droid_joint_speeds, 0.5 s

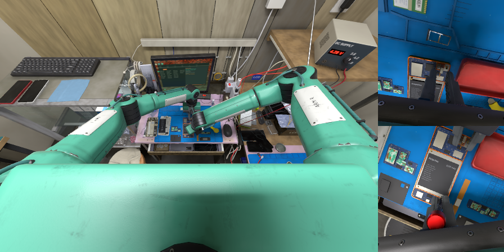R joints 79 18 -124 103 -130 50 -107, 489 -23 55, 22 15 -96, 54 -84 -1, 6. L joints 61 3 -89 53 77 -79 -127, 606 -18 30, -21 -1 -98, 4 -100 0, 16. Torso joints 742. Base. Head 0 60. Camera 122 -1 765, 50 0 -87, 0 -100 0

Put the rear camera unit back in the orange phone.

[0.00, 0.00, 0.00, 0.00, 0.00, 0.00, 0.00, 1.00, -0.01, -0.01, 0.00, -0.03, -0.01, 0.01, -0.01, 0.85, 0.000, 0.000, 0.000, 0.000, 0.00, 0.00]
